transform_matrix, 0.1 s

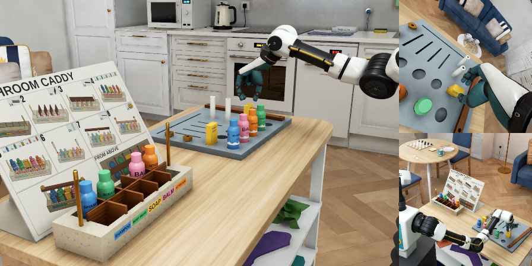R 555 -565 104, 0 0 -100, 96 -30 0, 29, tips 15 25 124, 24 69 126, 6 69 126, -10 40 66, -21 39 60. Base. Camera 389 771 429, 23 -92 -32, -97 -24 -1
matrix: 0.296 0.955 -0.001 0.555 0.955 -0.296 -0.003 -0.565 -0.003 0.000 -1.000 0.104; gripper: 0.029; thumb: 0.015 0.025 0.124; index: 0.024 0.069 0.126; middle: 0.006 0.069 0.126; ring: -0.010 0.040 0.066; little: -0.021 0.039 0.060
base: 0.000 0.000 0.000

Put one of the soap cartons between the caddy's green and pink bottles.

matrix: 0.298 0.955 -0.001 0.556 0.955 -0.298 -0.004 -0.565 -0.004 0.001 -1.000 0.102; middle: 0.006 0.069 0.125; little: -0.021 0.039 0.059
